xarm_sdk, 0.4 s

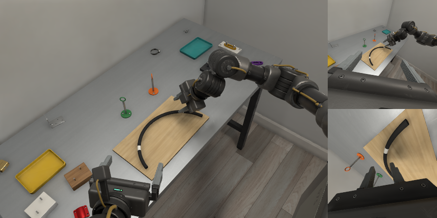R 619 -353 881, 57 3 -82, -73 46 -50, 42. L 476 45 1135, 40 -83 -39, -90 -43 -1, 110. Camera 220 241 1688, 41 -51 -76, -81 -59 -4
right.set_servo_cartesian([618.8, -352.9, 881.1, -148.5, 16.5, -112.1])
right.set_gripper_position(325)
left.set_servo_cartesian([476.4, 44.9, 1135.1, -178.3, -66.9, -66.2])
left.set_gripper_position(850)

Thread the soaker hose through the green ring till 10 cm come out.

right.set_servo_cartesian([626.0, -346.8, 874.6, -157.7, 13.3, -127.2])
left.set_servo_cartesian([476.2, 45.0, 1135.4, -178.3, -66.9, -66.2])
